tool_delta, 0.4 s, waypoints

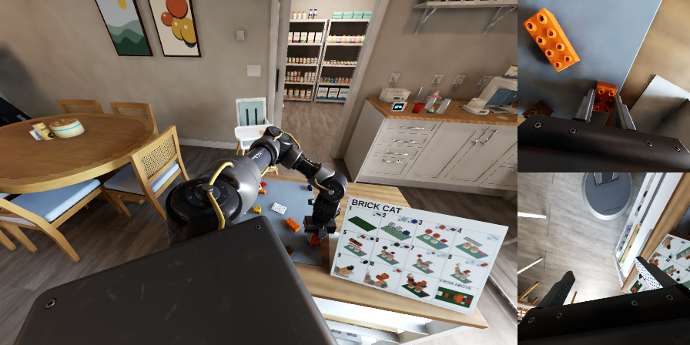R 340 321 -83, 0 100 0, -39 0 92, 110. L 231 665 388, 0 100 0, 100 0 -5, 31. Base. Head 67 39. Camera 690, 0 63 78, 100 0 0

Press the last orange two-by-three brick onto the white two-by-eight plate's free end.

R500500500 L505491477501500500469 B500500500
